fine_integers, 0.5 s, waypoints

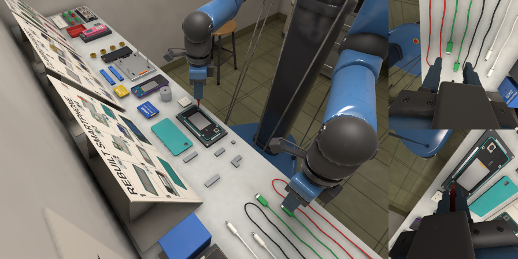R 341 -87 100, 0 0 -100, 65 76 -1, 13. L 396 332 102, 0 0 -100, 100 -1 0, 43. Base. Camera 693 349 605, -38 -50 -78, -78 63 -2
34121,-8683,9968,-10859,-29468,88,1287,39606,33239,10228,22286,22113,-44,4317,0,0,0

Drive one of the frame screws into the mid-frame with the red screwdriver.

34094,-8760,9605,-20634,-23649,87,9,39603,33236,10229,22291,22116,-43,4317,-7,12,0
